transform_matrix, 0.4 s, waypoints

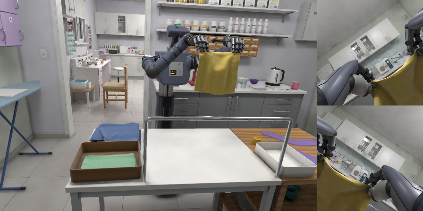R 618 -36 572, 72 1 -69, 69 -6 72, 0, tips 16 38 124, 28 51 125, 5 53 126, -12 50 120, -28 49 110. L 653 134 573, 67 -26 -69, -67 19 -72, 1, tips 16 -35 124, 22 -51 126, 5 -52 126, -12 -51 120, -27 -49 110. Base. Camera 1666 -622 614, -91 28 -31, 28 96 4
right matrix: 0.031 0.691 0.722 0.618 0.998 -0.056 0.010 -0.036 0.048 0.721 -0.692 0.572; gripper: 0.000; thumb: 0.016 0.038 0.124; index: 0.028 0.051 0.125; middle: 0.005 0.053 0.126; ring: -0.012 0.050 0.120; little: -0.028 0.049 0.110
left matrix: -0.322 -0.666 0.672 0.653 -0.946 0.192 -0.262 0.134 0.045 -0.720 -0.692 0.573; gripper: 0.001; thumb: 0.016 -0.035 0.124; index: 0.022 -0.051 0.126; middle: 0.005 -0.052 0.126; ring: -0.012 -0.051 0.120; little: -0.027 -0.049 0.110
base: 0.000 0.000 0.000

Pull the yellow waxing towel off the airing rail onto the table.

right matrix: 0.032 0.696 0.717 0.624 0.998 -0.056 0.010 -0.036 0.047 0.716 -0.697 0.568; thumb: 0.019 0.068 0.110; index: 0.020 0.036 0.119; middle: 0.005 0.044 0.121; ring: -0.012 0.051 0.120; little: -0.028 0.051 0.110
left matrix: -0.322 -0.671 0.668 0.659 -0.946 0.193 -0.262 0.134 0.048 -0.716 -0.697 0.569; gripper: 0.000; thumb: 0.019 -0.067 0.110; index: 0.019 -0.033 0.117; middle: 0.005 -0.041 0.120
